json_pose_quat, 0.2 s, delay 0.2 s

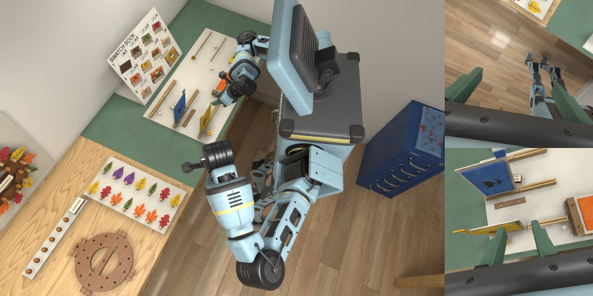R 353 -162 1010, 56 -15 -81, -27 -96 0, 40. L 282 319 1229, 0 0 -100, 0 -100 0, 110. Base. Camera 260 647 2120, 2 -46 -89, -98 -16 6
{"right": {"position": [0.353, -0.162, 1.010], "rotation": [0.040, 0.944, -0.129, 0.302], "gripper": 0.040}, "left": {"position": [0.282, 0.319, 1.229], "rotation": [0.001, 1.000, 0.000, -0.002], "gripper": 0.110}, "base": [0.000, 0.000, 0.000]}

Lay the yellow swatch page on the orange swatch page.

{"right": {"position": [0.370, -0.076, 1.022], "rotation": [0.047, 0.920, -0.127, 0.367]}, "left": {"position": [0.282, 0.320, 1.228]}}
